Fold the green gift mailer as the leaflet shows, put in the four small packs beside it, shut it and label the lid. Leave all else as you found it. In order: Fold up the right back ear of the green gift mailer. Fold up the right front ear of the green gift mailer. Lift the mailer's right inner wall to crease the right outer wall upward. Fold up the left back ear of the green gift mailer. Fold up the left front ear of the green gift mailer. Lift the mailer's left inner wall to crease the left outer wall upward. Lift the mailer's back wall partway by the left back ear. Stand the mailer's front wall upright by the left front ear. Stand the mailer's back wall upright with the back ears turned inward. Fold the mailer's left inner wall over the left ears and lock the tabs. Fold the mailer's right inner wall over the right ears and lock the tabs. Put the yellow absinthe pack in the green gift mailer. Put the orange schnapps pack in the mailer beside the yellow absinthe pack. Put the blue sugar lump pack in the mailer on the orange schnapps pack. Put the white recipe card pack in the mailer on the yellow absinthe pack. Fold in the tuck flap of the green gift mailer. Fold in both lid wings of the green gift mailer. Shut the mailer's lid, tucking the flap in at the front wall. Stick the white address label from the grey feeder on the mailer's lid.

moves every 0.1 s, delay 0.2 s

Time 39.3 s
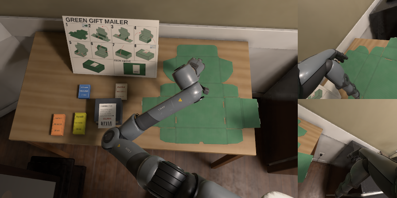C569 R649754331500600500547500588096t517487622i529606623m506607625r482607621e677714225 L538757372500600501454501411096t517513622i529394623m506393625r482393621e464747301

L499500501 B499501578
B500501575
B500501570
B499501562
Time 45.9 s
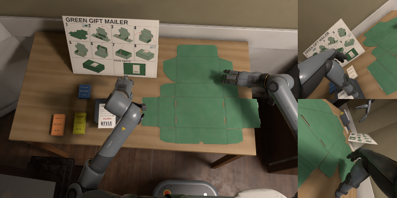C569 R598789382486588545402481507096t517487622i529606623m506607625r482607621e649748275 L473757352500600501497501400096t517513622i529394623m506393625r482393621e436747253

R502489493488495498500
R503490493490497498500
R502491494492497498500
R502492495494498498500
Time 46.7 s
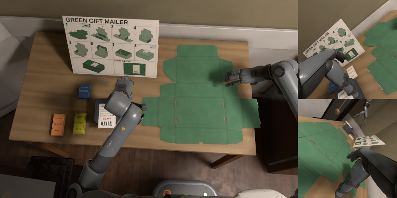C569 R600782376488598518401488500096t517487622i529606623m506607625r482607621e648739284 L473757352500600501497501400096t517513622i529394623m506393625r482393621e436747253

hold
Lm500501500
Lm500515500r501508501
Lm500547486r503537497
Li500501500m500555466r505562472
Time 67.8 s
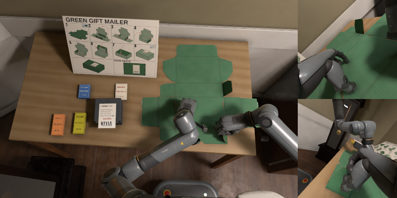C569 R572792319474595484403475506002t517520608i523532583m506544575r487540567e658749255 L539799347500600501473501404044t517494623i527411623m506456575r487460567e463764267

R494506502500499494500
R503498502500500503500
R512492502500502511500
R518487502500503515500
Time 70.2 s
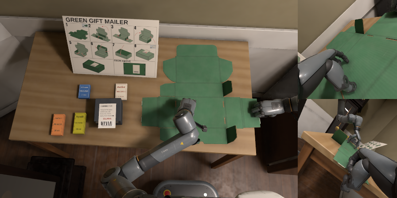C569 R621806344463593501407463502002t517520607i523532583m506544575r487540567e656748263 L539799347500600501473501404044t517494623i527411623m506456575r487460567e462764267

R484493502500500499500
R492485502
R491486505500500499500
R484491508
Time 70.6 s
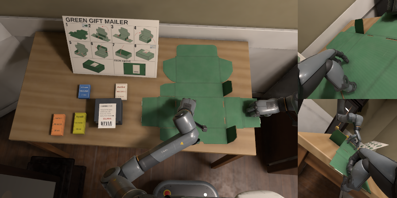C569 R615804344464593501407464501002t517520607i523532583m506544575r487540567e656748263 L539799347500600501473501404044t517495623i527411623m506456575r487460567e462764267

R479493511 Lt504490500
R476491511
R474481508500500495500
R472473504499500488500
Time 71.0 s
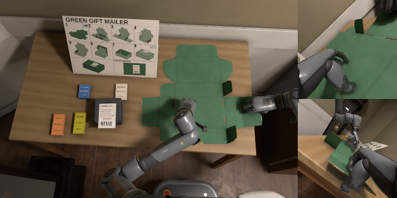C569 R609799347464593501407464502002t517519608i523532583m506544575r487540567e656748264 L540799347500600501473501404044t516494622i527411623m506456575r487460567e462764267

R472474502499500484500 Lt506490501
R473479502499499482500e505483514 L498513500
R472486502499499482500i500499501
R471490502500500482500i500498501 L498513501t507491501
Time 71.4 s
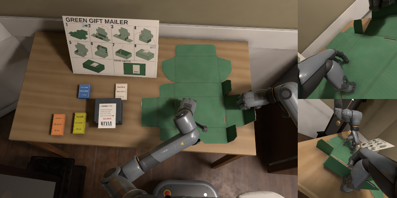C569 R599789348482598500402482502004t517518608i523533583m506544575r487540567e657744266 L540799347500600501473501404044t516494622i527411623m506456575r487460567e463764267

R470494502500500482500i500496501
R469498501499499482500i500495501
R467502501499499483500
R467507502499499483500
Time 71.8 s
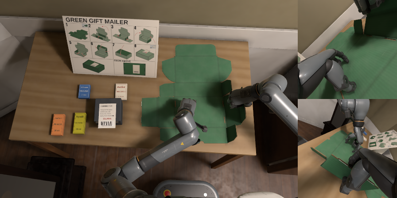C569 R590782348510599501401510503007t518515609i523533584m506544575r487540567e656738275 L539799346500600501473501404043t517493623i527411623m506456575r487460567e462764267

R465513502499499483500
R465518502498500484500 Lt506492500
R469522502498500487500 Lt505493500
R478522502499499492500
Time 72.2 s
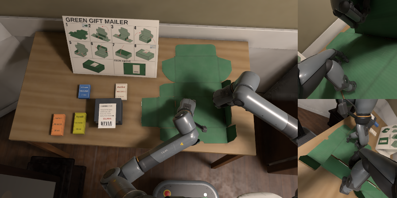C569 R576782348537593500407537502005t518515609i523531583m506544575r487540567e646736288 L539799346500600501473501404042t518493623i527411623m506456575r487460567e462764267

R495515502i500502501 L502513501
R512506502500500504500i500503501 Lt503493501
R527497502500500512500i500503502 L502513501502500500500t502493501
R537492501499500517500i500501503
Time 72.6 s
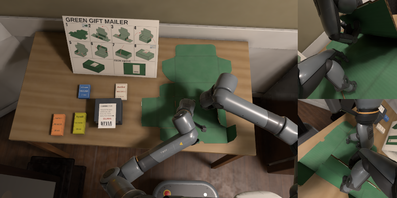C569 R568785349547588500412547502004t518518608i523533583m506544575r487540567e635737296 L539799347501600501474501404043t519493622i527411623m506456575r487460567e462764266

R539495501499500519500i500498504
R534498502499500520500i500496502 L500513500
R529498502499500520500 L499513500
R526494502499500519500i500497497 L498513500
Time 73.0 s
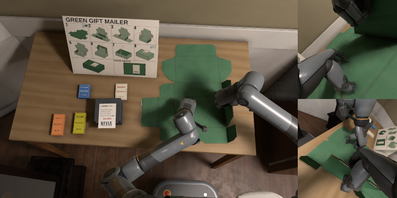C569 R581781348525597500403524502003t517519608i523534585m506544575r487540567e648737286 L540799347500600501472501404044t516494622i527411623m506456575r487460567e462764267

R524485502500500519500i500496494
R522476502501500518500i500495490
R520468501500500513500i500497492
R518464502499500507500i500499497
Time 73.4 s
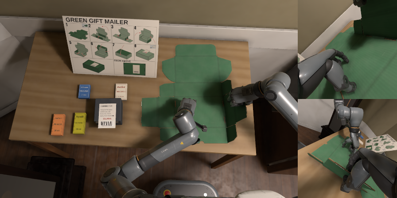C569 R590776348496600501400496502002t517519608i523531582m506544575r487540567e657738275 L540799347500600501472501404044t517494622i527411623m506456575r487460567e462764267

R511477502499499503500i500502504
Ri500503506
Ri500503505
hold
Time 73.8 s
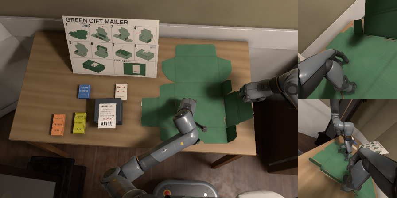C569 R596764348486599501401486501000t517520608i523530579m506544575r487540567e661734271 L540799347501600501473501404044t517494622i527411623m506456575r487460567e462764267

hold
Ri500500501
Rt500498504i500503513
Rt500490512i501522535
Rt499477515i503549542
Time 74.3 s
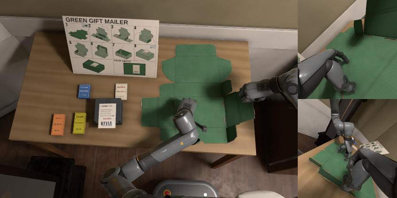C569 R596764348486599501401486501002t517520608i523532584m506544575r487540567e661735271 L540799347501600501473501404044t517494622i527411623m506456575r487460567e462764267

Rt500472510i506566526
Rt500477503
Ri503527496
hold
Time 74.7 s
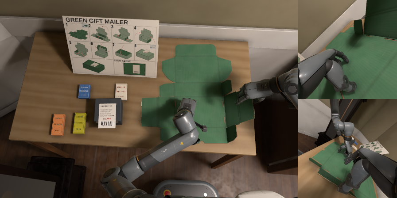C569 R596764348486599501401486501055t517495623i527589628m506544575r487540567e661735271 L540799347501600501473501404044t517494622i527411623m506456575r487460567e462764267

hold
R491498501499511497500t500502501i500498501 L498492501t503496498i500503496
R481496500498522494500t500507501i499493500 L496473503502502500500t501494492i500509489
R476495497498526493500t500511501i499489500 L490468511504511501500t498494485i499512486
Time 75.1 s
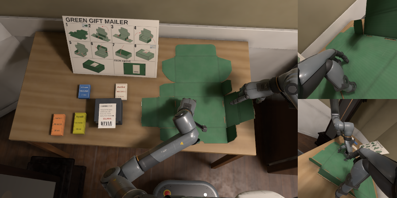C569 R595764348487599501401487503069t517487622i529602625m506544575r487540567e661735271 L539799346500600500473500404043t518493623i527411623m506456575r487460567e462764267

R476497496498527494500t500513501i499490499 L483479515504520502500t497495487i499511490
R478503497499527495500t500510501i500497500 L479492519503525502500t499493493i500503496
R480510499499527497500i500497500 L480500521503526502500t500498498i500503500
R482517500500527499500t500499499 L480505521503526502500i500501500
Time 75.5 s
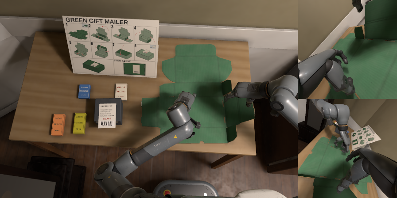C569 R586762347497600500409497541051t517500625i528590625m506544575r487540567e663733270 L535789351499600505454503411027t517484609i527425609m506456575r487460567e457759270

R484521500501527499500t500505501i499486500m500500498r500500499 L480505521503526502500t500496499i499506499m500500498r500500499
R485525499501527500500t500500499i500499500m500500499r500501500 L479505520502526502500t500499500i500502500m500500499r500499500
R486529499501528500500t500506500i500495500r500500499 L479505520502526502500t500496499i500504499r500500499
R486532500501528500500t500499499i501506500m500500501r500500501 L479505521502525502500t499500500i500499500m500500501r500500501
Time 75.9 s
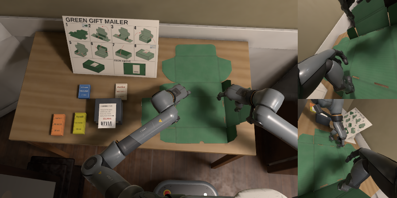C569 R579770348500600501432499573043t517504625i527583625m506544574r487540566e660738269 L526790361497600509423504436021t517480608i526428609m506456574r487460566e447748275

R486536501501526501500 L479505521503525502500t499500500
R489543501501522501500 L479505520503526502500t500501500
R492548500500516500500 L480507520502526502500
R496543499500509499500 L484515517502523502500
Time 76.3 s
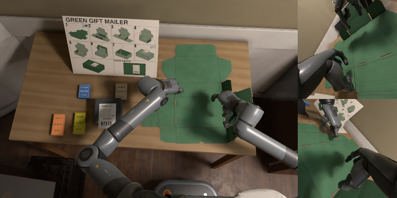C569 R573784348499600502465497594045t517504624i527587625m506544575r487540567e651751266 L517792370498599514405503469020t517479607i526429609m506456575r487460567e445739283

R499534500 L487522514502518502500
R500524500e498503495 L492517508501511501500
R500518499e500501497
hold
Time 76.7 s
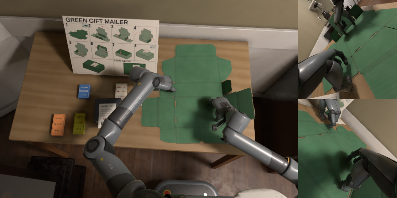C569 R571799348499600503476497597047t517502623i527588625m506544575r487540567e644759262 L510799377500599517400501499021t517480607i526428609m506456575r487460567e451737290

R502517497500500500500t501503501
R503517499t502502501
Rt503503501
Rt504503501i500501500
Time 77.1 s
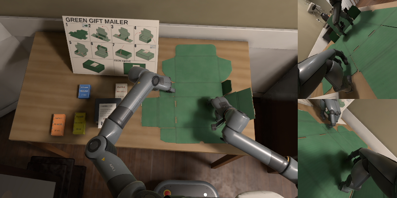C569 R570800348500600501476499597047t515502623i527588625m506544575r487540567e644758263 L510799376501598517400501501021t517480607i526428609m506456575r487460567e452737291

Rt504504501
L501501502
Rt504504501 L501502503
Rt505504501
Rt505505501
